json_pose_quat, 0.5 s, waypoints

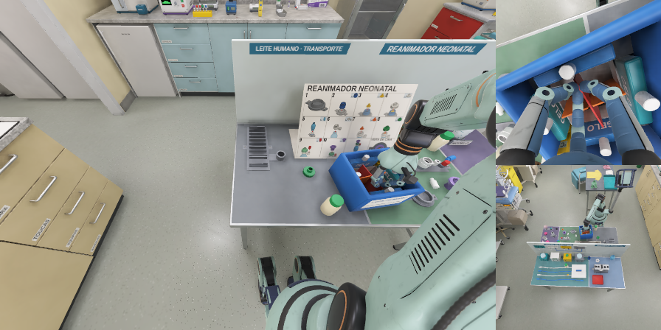R 309 -271 82, -21 -5 -98, 73 66 -19, 0, tips 0 -8 146, 9 5 147, -6 3 146. Base. Head -3 55. Camera 51 206 593, 57 -3 -82, -5 -100 0
{"arm": {"position": [0.309, -0.271, 0.082], "rotation": [0.085, -0.408, -0.906, 0.065], "gripper": 0.000, "thumb": [0.000, -0.008, 0.146], "index": [0.009, 0.005, 0.147], "middle": [-0.006, 0.003, 0.146]}, "base": [0.000, 0.000, 0.000], "head": [-0.050, 0.958]}

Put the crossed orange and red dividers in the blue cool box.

{"arm": {"position": [0.309, -0.268, 0.082], "rotation": [0.092, -0.458, -0.882, 0.061], "gripper": 0.001, "thumb": [0.000, -0.001, 0.142], "index": [-0.002, -0.001, 0.140], "middle": [0.002, -0.002, 0.141]}, "base": [-0.001, 0.000, 0.000]}
